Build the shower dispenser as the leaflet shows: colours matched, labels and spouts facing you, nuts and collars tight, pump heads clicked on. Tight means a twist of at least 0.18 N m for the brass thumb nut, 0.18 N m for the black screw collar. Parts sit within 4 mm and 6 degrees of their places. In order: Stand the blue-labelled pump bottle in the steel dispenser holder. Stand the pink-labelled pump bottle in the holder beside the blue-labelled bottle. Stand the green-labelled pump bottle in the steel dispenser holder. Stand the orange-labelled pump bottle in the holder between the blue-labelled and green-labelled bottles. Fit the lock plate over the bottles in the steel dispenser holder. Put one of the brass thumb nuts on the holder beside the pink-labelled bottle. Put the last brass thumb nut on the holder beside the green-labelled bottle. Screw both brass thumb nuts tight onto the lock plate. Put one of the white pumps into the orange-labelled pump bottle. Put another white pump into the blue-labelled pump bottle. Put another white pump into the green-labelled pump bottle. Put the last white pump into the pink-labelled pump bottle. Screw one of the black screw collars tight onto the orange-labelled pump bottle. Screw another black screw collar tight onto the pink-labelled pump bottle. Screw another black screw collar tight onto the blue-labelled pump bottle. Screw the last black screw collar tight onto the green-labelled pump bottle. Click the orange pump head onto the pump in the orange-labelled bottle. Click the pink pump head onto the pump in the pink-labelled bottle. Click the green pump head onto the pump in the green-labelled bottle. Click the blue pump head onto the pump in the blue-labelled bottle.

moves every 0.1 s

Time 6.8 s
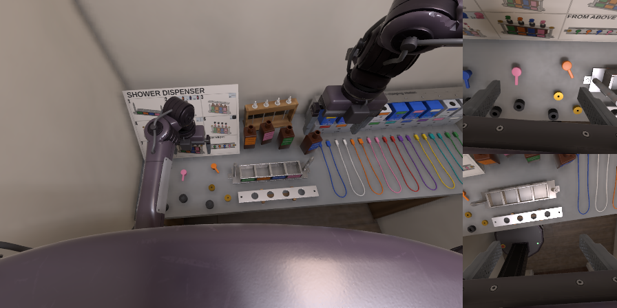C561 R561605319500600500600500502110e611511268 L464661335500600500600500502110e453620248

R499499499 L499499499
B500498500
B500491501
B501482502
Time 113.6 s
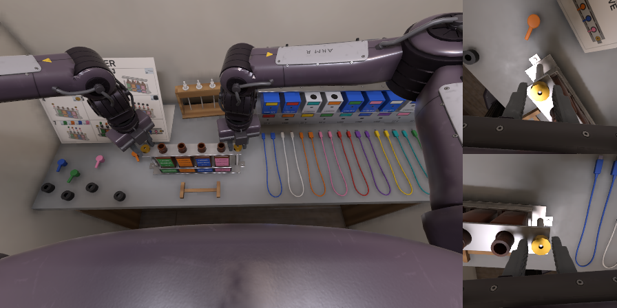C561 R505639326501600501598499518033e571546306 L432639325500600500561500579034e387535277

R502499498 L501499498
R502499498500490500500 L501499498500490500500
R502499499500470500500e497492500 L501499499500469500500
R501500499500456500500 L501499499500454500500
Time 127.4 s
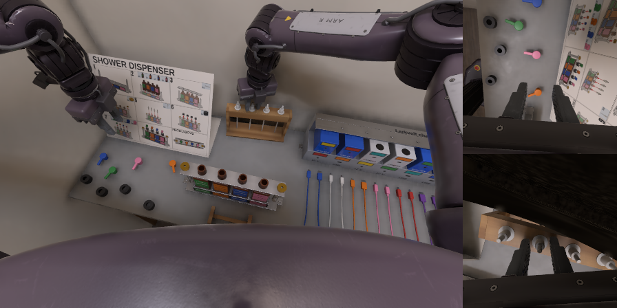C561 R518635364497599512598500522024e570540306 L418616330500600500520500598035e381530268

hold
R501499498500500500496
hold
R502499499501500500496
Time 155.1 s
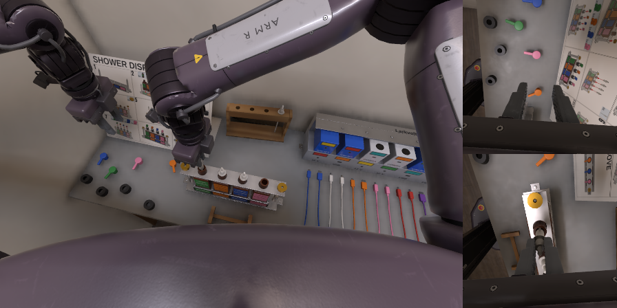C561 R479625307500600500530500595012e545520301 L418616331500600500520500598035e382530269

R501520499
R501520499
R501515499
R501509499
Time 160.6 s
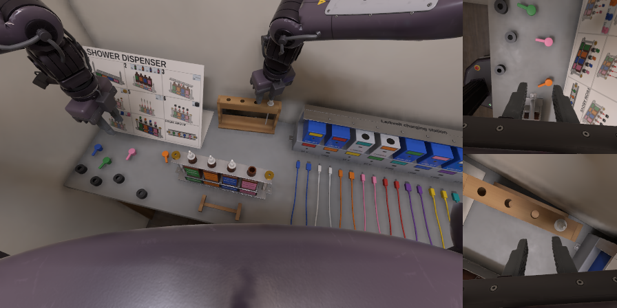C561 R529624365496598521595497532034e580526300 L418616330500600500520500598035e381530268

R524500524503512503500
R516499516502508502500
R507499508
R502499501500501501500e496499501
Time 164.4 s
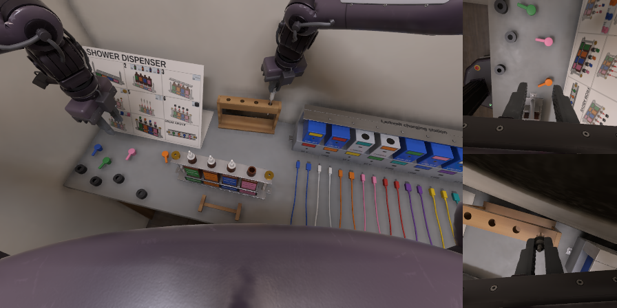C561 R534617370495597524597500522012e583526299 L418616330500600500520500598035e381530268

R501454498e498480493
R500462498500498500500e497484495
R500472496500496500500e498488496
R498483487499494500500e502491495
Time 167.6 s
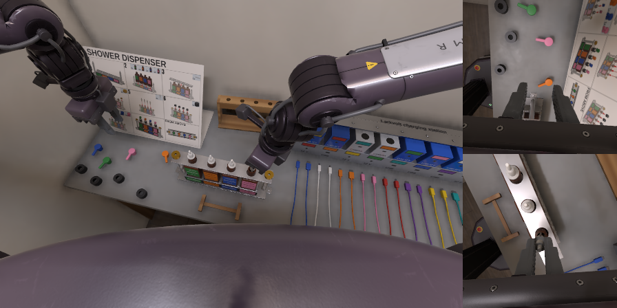C561 R515622305480597513553500585012e595521291 L418616330500600500520500598035e381530269

R500512500
R500519500
R501522499
R501518498e496509506
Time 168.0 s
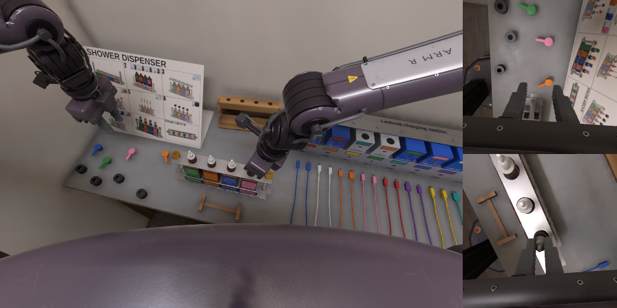C561 R515631305480597513553500585012e594526294 L418616330500600500520500598035e381530268

R501511499e496504504
R501505499
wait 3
R501500499500500500510 L501499499500500500515
L501499499
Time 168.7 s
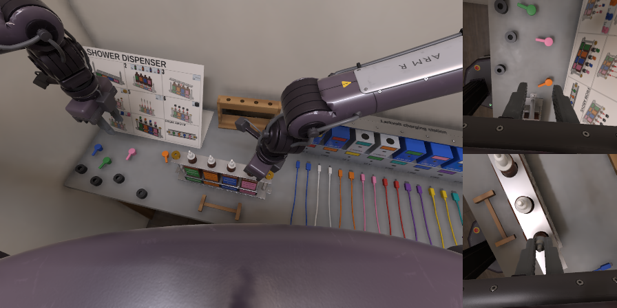C561 R515633305480597513553500585012e593527295 L418616330500600500520500598035e381530269

hold
hold
hold
hold
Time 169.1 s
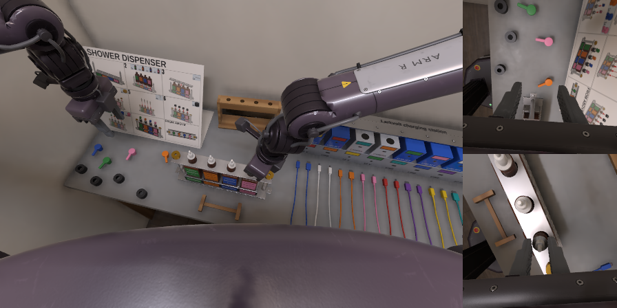C561 R515633305480597513553500585022e593527295 L418616330500600500520500598050e381530269

R501494499 L499504497500496500500
R503484499 L496512493500490500500
R513479502499500499500 L491522488500482500500
R530481506498500497500 L487531484500474500500
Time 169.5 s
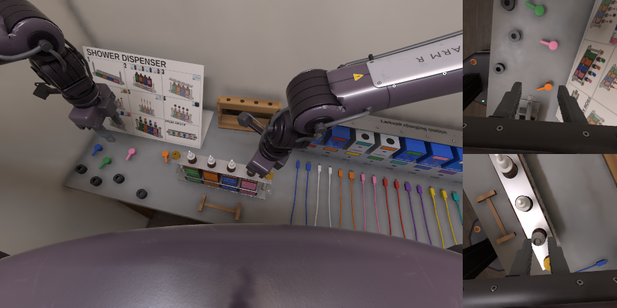C561 R517628306481597512553500585022e596524292 L416622328500600500504500600050e379533266

R542485509497500496500e530491474 L485537482500469500500
R548489511497500496500e531502473 L485539481500468500500
R549492512498500496500e531511474 L485540481500467501500
R549493512498500496500e525510476 L485540482500467501500
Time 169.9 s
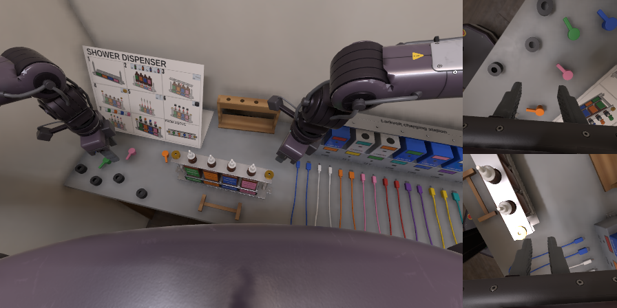C561 R537622311486599509553500585022e610525280 L409639320500600500457500590050e375541261

R549493512497500495500e523512478 L484539482501468500500e493518490
R548493511497500495500 L484537482501469500500
R548493511498500495500 L487531484500474500500
R548492511498500495500 L491521489500482500500
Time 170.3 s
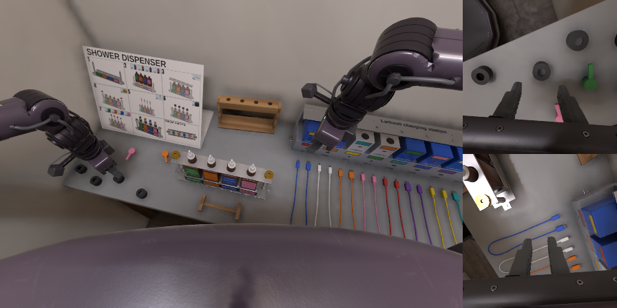C561 R558619317493600505553500585022e619529269 L402656313500600500421500561050e373548257

R548493511497500496500 L495512494501489500500
R546493511497500496500 L499504497
R539494509498500496500e502497495
R528495506499500497500 L501499499
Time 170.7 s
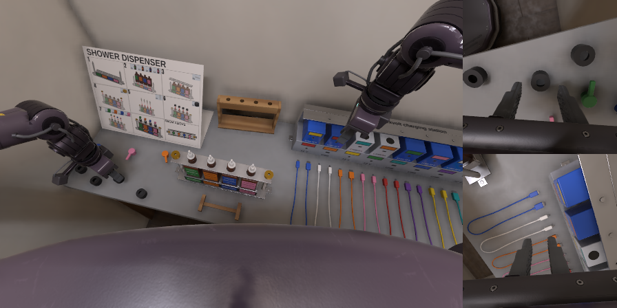C561 R578616322498600500553501585022e622530264 L400659312500600500415500553050e372549255

R517497503
R507499500500501498500
hold
R499499499500500500500
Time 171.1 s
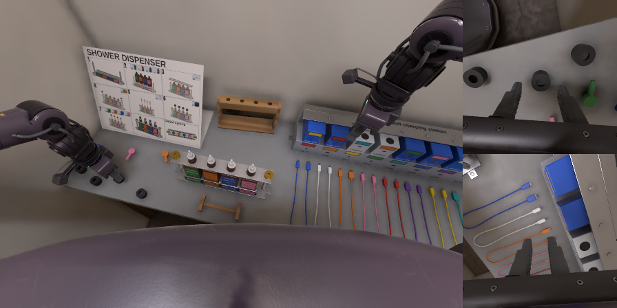C561 R582616323500600500553500584022e622530263 L400659312500600500415500553050e373549256

hold
hold
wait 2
R499500499
hold
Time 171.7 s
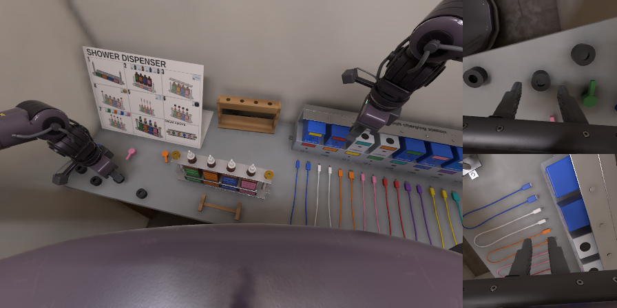C561 R582616323500600500553500585022e622530264 L400659312500600500415500553050e373549256

hold
hold
L499510499
L499520500
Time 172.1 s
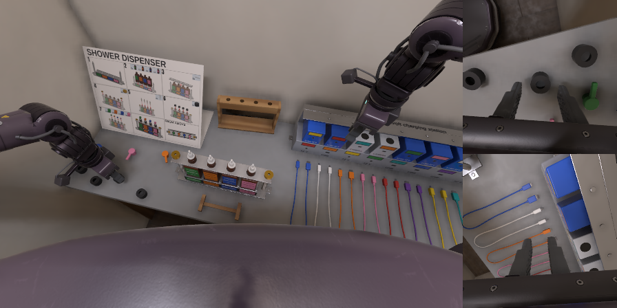C561 R582616323500600500553500585022e622530264 L400663312500600500415500553050e373550257

L499519500
L500514500500500500500
L500507499
hold
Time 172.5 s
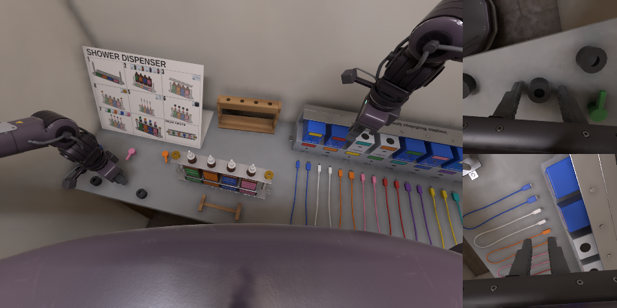C561 R582616323500600500553500585022e622530263 L400668312500600500415500553050e374551259

hold
L501499499500500500493
hold
L500500499
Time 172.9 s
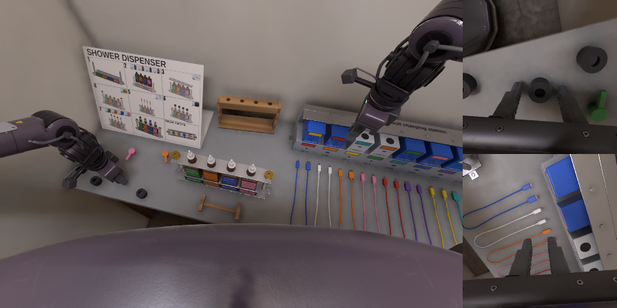C561 R582616323500600500553500585022e622530264 L400668312500600500415500553050e374552260

hold
hold
hold
hold
L500499499500500500493
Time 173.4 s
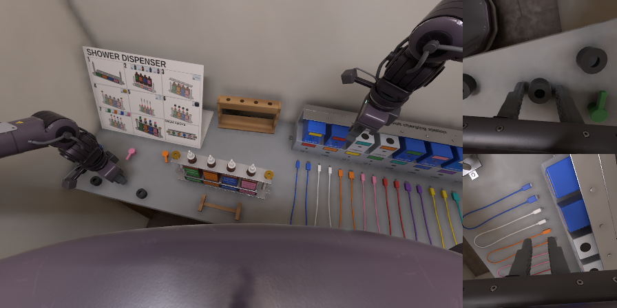C561 R582616323500600500553500585022e622530264 L400668312500600500415500553043e374552260

hold
L500499499500500500493
hold
L501499499500500500493
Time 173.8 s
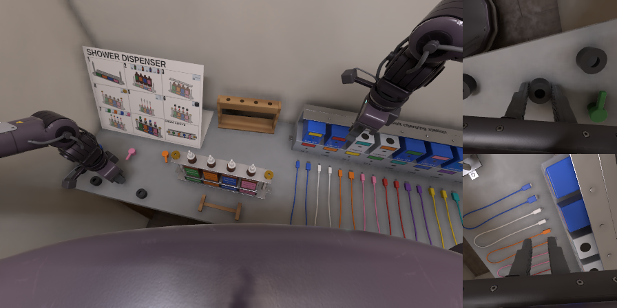C561 R582616323500600500553500585022e622530264 L400668312500600500415500553031e374552260

hold
hold
L500498499
L501490500501497500500
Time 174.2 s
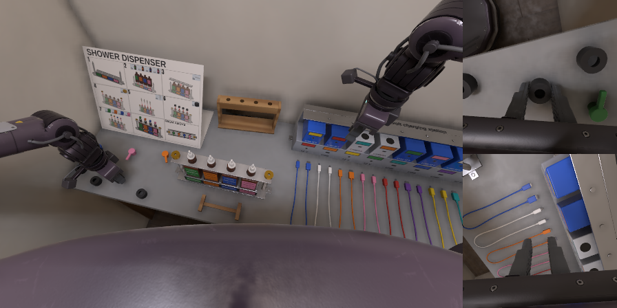C561 R582616323500600500553500585022e622530263 L400667312500600500415500553031e374551260

L505480500501492500500
L516474501500482500500
L525473503499473500500
R501500499 L531473506499469500500
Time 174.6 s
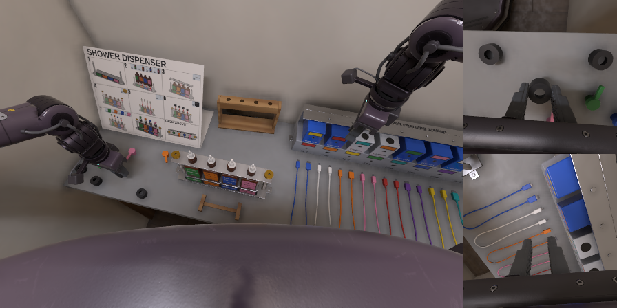C561 R582616323500600500553500585022e622530264 L408656313500600500403500523031e374550258

L534474506500468501500
L535475504500468501500
L534476503500468500500
L534476502500467499500
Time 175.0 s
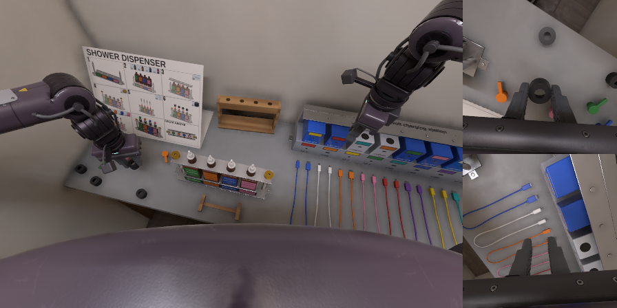C561 R582616323500600500553500585022e622530263 L423645316500600500403500474031e376548265

L535475502500467500500
L535475502500468500500e516488524
L535476501500468500500e517478525
L535476501500467500500e520474525
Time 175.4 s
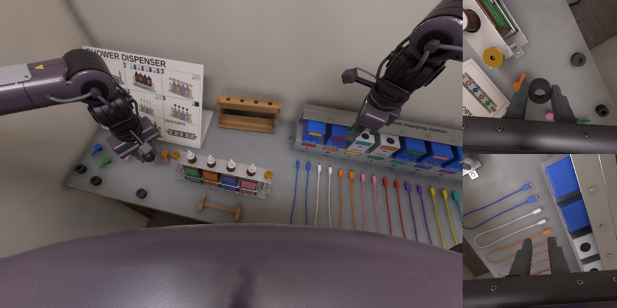C561 R582616323500600500553500585022e622530263 L439634317499600501427500431031e382543274

L536477500500467500500e524470525
L535478498499467500500e524474522
L536478497500467499500e525477519
L537482497500468500500e527482520
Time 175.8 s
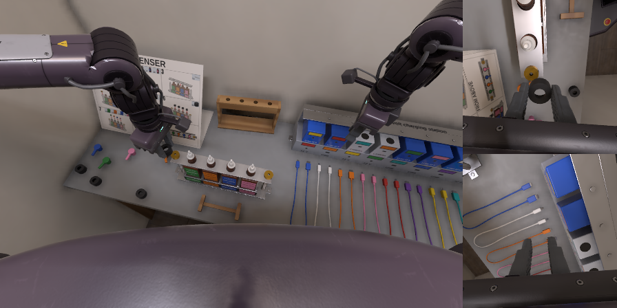C561 R582616323500600500553500585022e622530263 L455624317500600501470500405031e393531284

L538485496500468500500e530483520
L540490494500467499500e532486519
L541494493500467499500e532494519
L540498493500468500500e534496519
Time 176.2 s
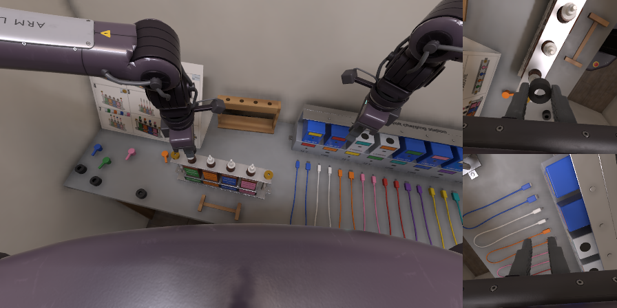C561 R582616323500600500553500585022e622530263 L474621314500600500519500402031e406525292

L537501493500471500500e534495516
L527504494500478500500e526500512
L517505496500486499500e516505508
L507503497
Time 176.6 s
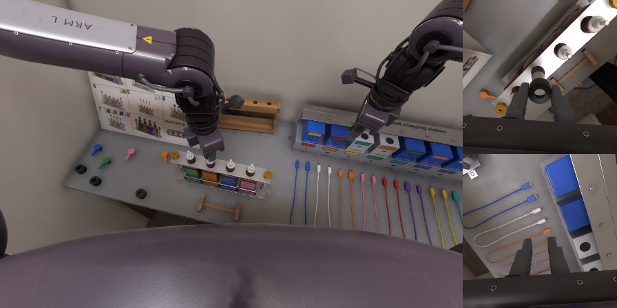C561 R581616323500600500553500585022e621530263 L484623312500600500546500411031e417525298

hold
L499499499
hold
hold
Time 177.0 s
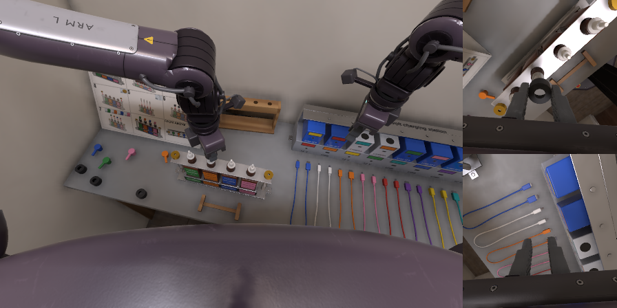C561 R582616323500600500553500585022e622530263 L485623313500600500546500411031e418525298

hold
L498500499
L497500499500499500500
hold
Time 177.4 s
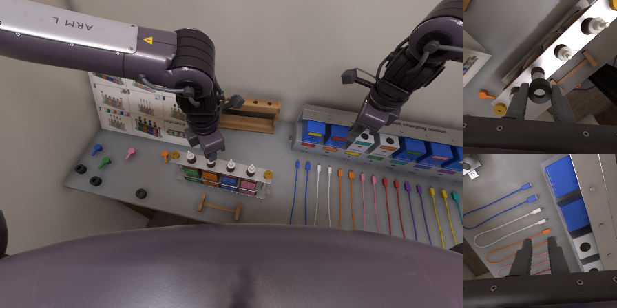C561 R582616323500600500553500585022e622530263 L485623313500600500547500412031e418525298

hold
hold
L498504499
L497509500
L497515500
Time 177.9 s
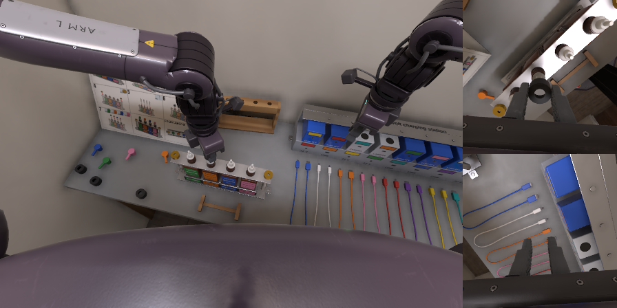C561 R582616323500600500553500585022e622530263 L484625313500600500547500412031e418526298

L498519499
L499518498
L500513499
L499509499
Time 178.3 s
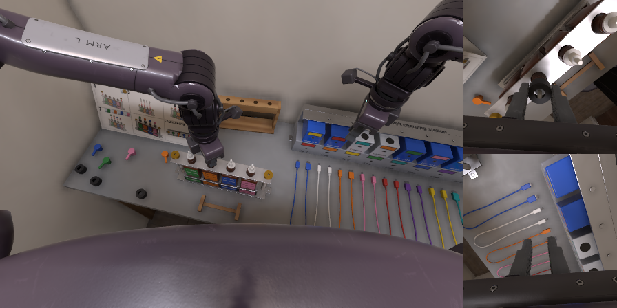C561 R582616323500600500553500585022e622530263 L484632313500600500547500412031e419531300

L499507499
hold
hold
hold
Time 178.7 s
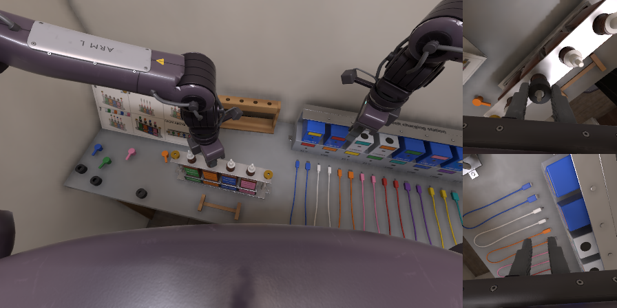C561 R582616323500600500553500585022e622530264 L484633314500600501547501412031e419531301

L498505498499522500492e502495500
L498505498500543500500e506492500
L499505498500550500500e507492500
L499505498499550500500e507491500
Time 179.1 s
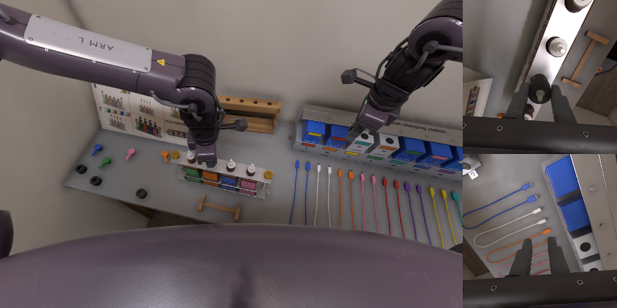C561 R582616323500600500553500585022e622530264 L484633313500600501498501400031e421527300

L499505498499550500500e508492500
L499500499500550499500e508488498
L499500498500551499500
L499500498500551499500
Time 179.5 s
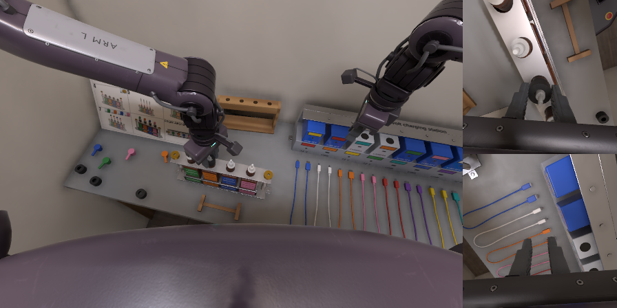C561 R582616323500600500553500585022e622530263 L484634313500600500428500430031e424522299

L499500498500550499500
L499500498500549499500e511487497
L499500498500550500500e507493499
L499500498500550500500
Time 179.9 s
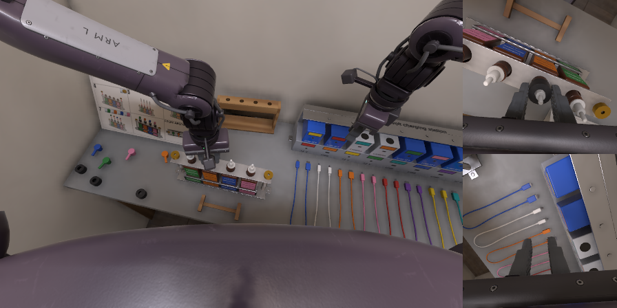C561 R582616323500600500553500585022e622530263 L484635313500600500400500500031e427518298

L499500498500549499500e500501500
L499500498500550499500e499503501
L499500499499550499500
L500501499499550500500e500502501
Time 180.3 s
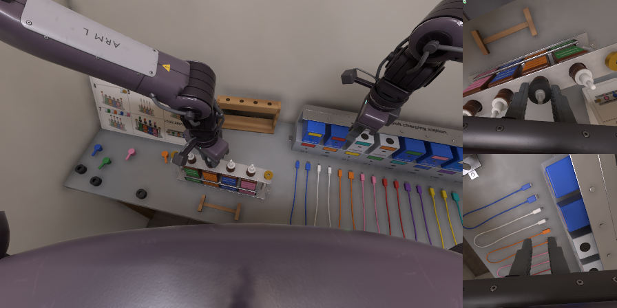C561 R582616323500600500553500585022e622530263 L484635313500600501428499569031e428517298

L500500498499550500500
L499500498499550499500e498504501
L499500498499549499500e497505502
L499500498499550500500e499504502
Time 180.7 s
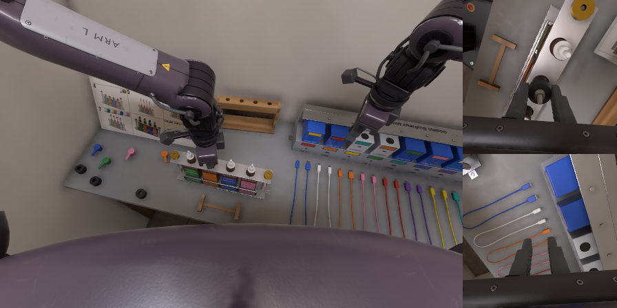C561 R582616323500600500553500585022e622530263 L484635313500600501496499600031e427518298

L499500498499550500500
L499500498499550500500e500502501
L499500498499550500500
L499500498499550500500
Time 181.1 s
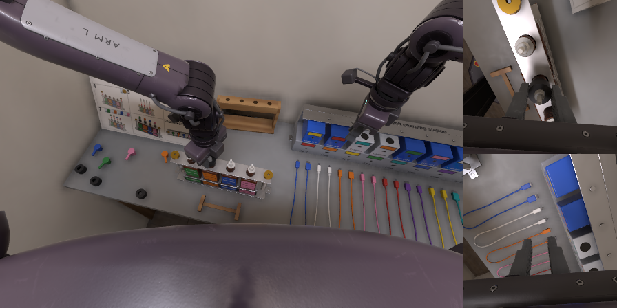C561 R582616323500600500553500585022e622530263 L484635313500600501567499574031e428517298

L499500498499549500500
L499500498499546500500
L499500498499529500500
hold
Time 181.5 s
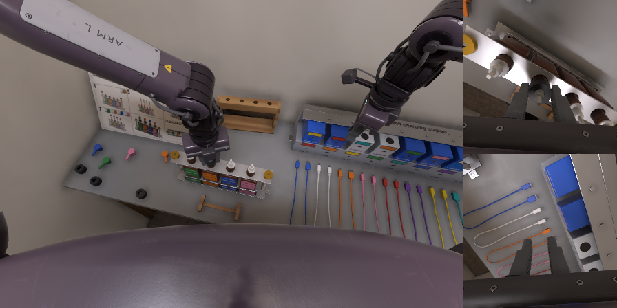C561 R582616323500600500553500585022e622530263 L484635313501600501598499521031e431513296

hold
hold
L498500498500500500510
L499500498500500501508
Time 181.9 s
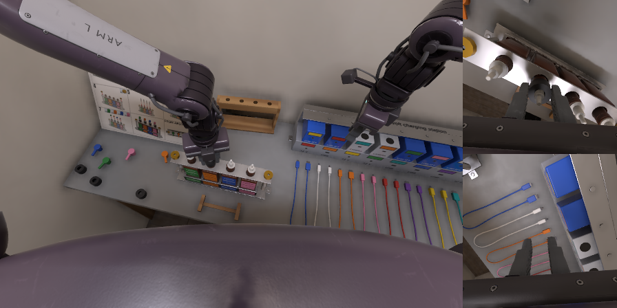C561 R582616323500600500553500585022e622530263 L484635313501600501598499520031e431513296

L499500498
L498500498499500500500
hold
L499500499
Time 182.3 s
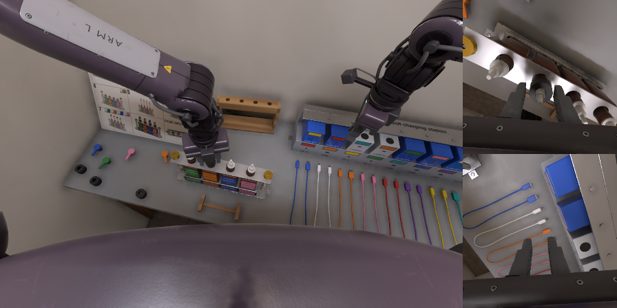C561 R582616323500600500553500585022e622530263 L484635313500600500598500520039e431513296

L500499500500487500500
L500499499500466500500
L499499499500452500500
L499500499500447500500
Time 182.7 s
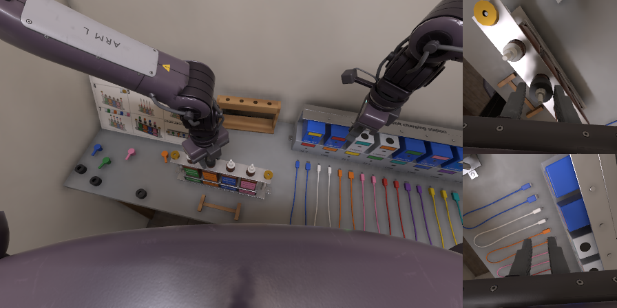C561 R582616323500600500553500585022e622530263 L484635313500600500573500568039e428517298

L499500500500446500500
L499500499500447500500e494512503
L499499499500447500500
L500499499500447500500
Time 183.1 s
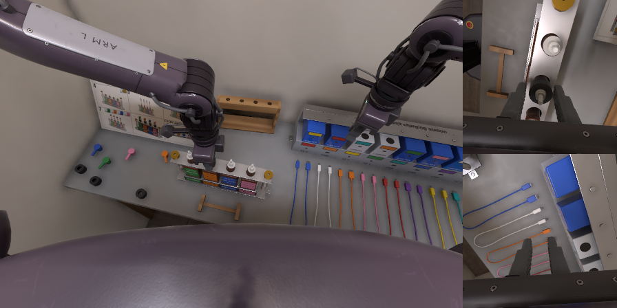C561 R582616323500600500553500585022e622530263 L484635313500600500500500600039e424522299

L499500499500447501500
L499500499500447501500
L499499499501447500500
L499499499501447500500e494512502
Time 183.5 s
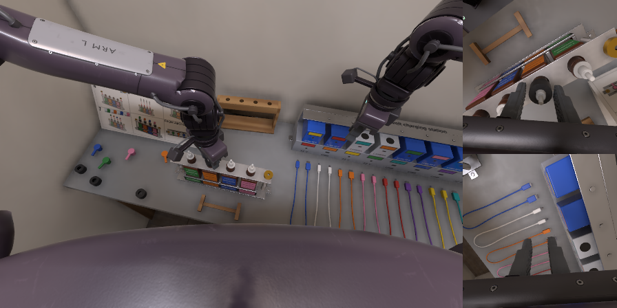C561 R582616323500600500553500585022e622530263 L484635313500600500427500568039e421529300

L499500499500447500500
L499500499500447500500e495510501
L499500499500446500500
L499499499500447500500
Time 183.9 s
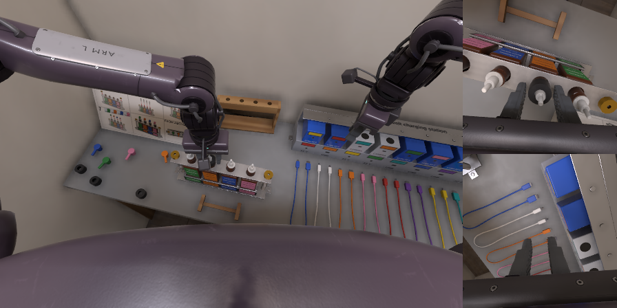C561 R582616323500600500553500585022e622530263 L484635313500600500400500492039e418534300

L499499498500447500500
L499499498500447500500e499510501
L499500499500447500500e503499501
L499500499500447500500
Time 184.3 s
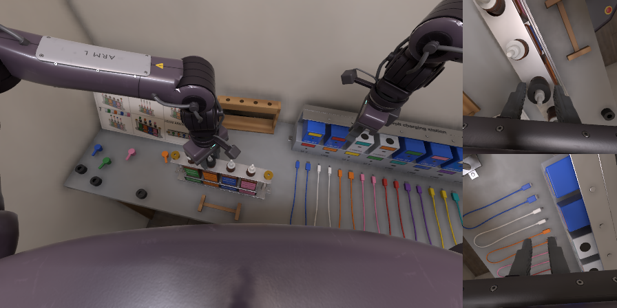C561 R582616323500600500553500585022e622530263 L484636313500600500438500422039e417538301

L500499499500447500500e500500500
L499500499500446500500e502495500
L499499499500446500500
L499499499500447500500e502502501
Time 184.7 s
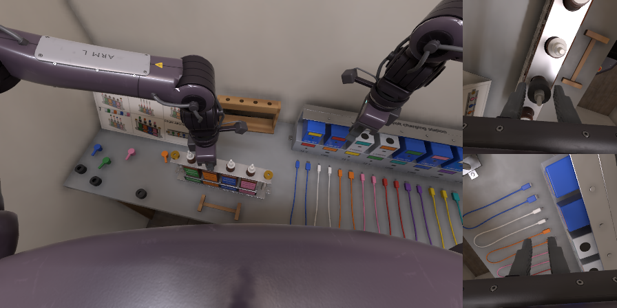C561 R582616323500600500553500585022e622530263 L484635313500600500515500401039e417538301

L499500499500447500500e503500501
L499499499500447500500e500501500
L499500498500447500500e500498500
L499499499500447500500
